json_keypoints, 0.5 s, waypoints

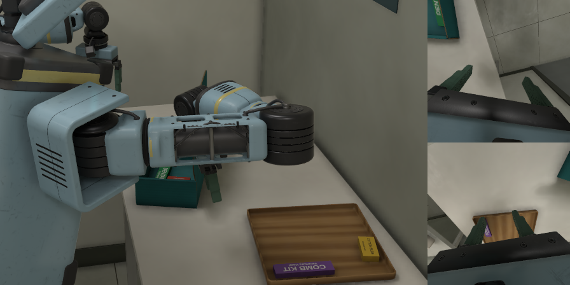R 373 -239 167, 10 -17 -98, 63 77 -7, 57. L 560 358 210, -1 1 -100, -42 91 1, 110. Base. Camera -653 -1102 937, 69 58 -44, 65 -76 1
{"right": {"points": [361.7, -218.6, 284.4, 349.2, -269.1, 169.5, 397.7, -209.3, 163.9]}, "left": {"points": [560.7, 356.8, 329.7, 532.8, 416.6, 210.2, 587.1, 298.5, 209.2]}, "base": [0.0, 0.0, 0.000]}

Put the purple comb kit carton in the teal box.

{"right": {"points": [417.8, -406.8, 240.5, 391.7, -437.3, 121.0, 446.5, -383.0, 120.1]}, "left": {"points": [560.8, 357.0, 329.7, 533.0, 416.9, 210.3, 587.3, 298.8, 209.2]}, "base": [0.0, 0.2, 0.000]}
